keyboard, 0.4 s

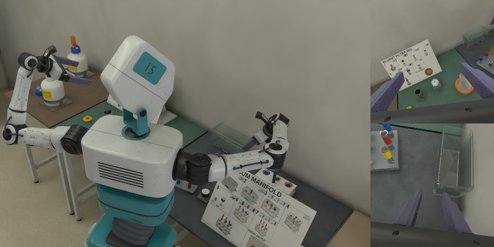R 332 1271 1569, -40 84 37, 68 0 73, 44. L -442 910 1622, 65 51 57, 55 20 -81, 128. Base. Camera 1416, 1 59 81, 100 -2 0

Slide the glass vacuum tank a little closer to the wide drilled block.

R> a31 f2 w42 x4
